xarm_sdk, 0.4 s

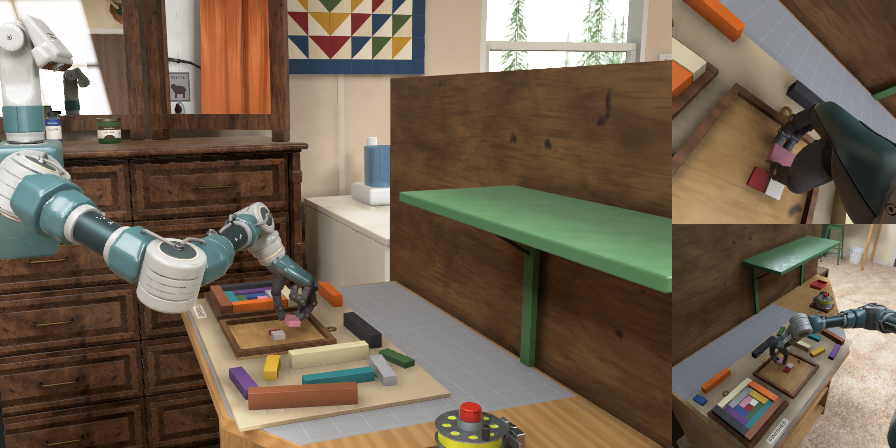R 552 -122 56, -12 -1 -99, 99 -1 -12, 20, tips 14 29 124, 24 64 125, 7 64 125, -10 42 56, -22 42 51. Base. Camera 198 -1480 517, 31 93 -19, 95 -32 -1
arm.set_servo_cartesian([551.5, -121.6, 56.1, -173.1, 0.5, 89.8])
arm.set_gripper_position(179)
arm.move_thumb(14.5, 28.7, 124.0)
arm.move_index(23.8, 63.7, 125.2)
arm.move_middle(6.6, 64.0, 124.7)
arm.move_ring(-10.0, 42.1, 56.1)
arm.move_little(-21.8, 42.0, 51.1)
base.move(0.0, 0.0, 0.0)

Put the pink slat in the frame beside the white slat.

arm.set_servo_cartesian([549.1, -120.6, 47.3, -173.1, 0.0, 89.3])
arm.set_gripper_position(47)
arm.move_thumb(16.1, 44.4, 119.8)
arm.move_index(22.6, 55.4, 122.9)
arm.move_middle(6.1, 56.2, 121.8)
arm.move_ring(-10.5, 41.6, 56.8)
arm.move_little(-21.2, 41.3, 51.7)
